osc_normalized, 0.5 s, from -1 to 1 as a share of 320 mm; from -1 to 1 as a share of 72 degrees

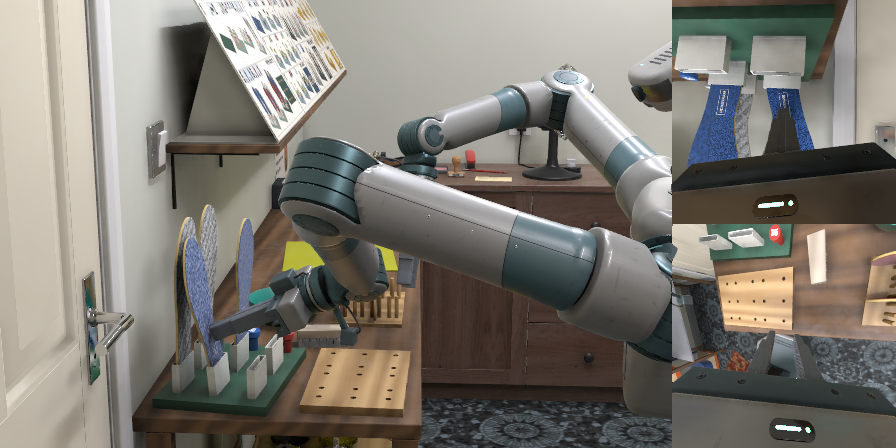R 524 -213 948, -1 38 -92, 6 -92 -38, 34. L 744 89 927, 90 3 -43, -13 97 -19, 0. Base. Camera 54 1469 1446, 33 -92 -22, -94 -34 -1

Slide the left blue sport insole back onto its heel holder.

[0.000, 0.000, 0.000, 0.000, 0.000, 0.000, 0.47, 0.005, -0.017, -0.001, 0.068, 0.009, 0.003, 1.00, 0.000, 0.000, 0.000]
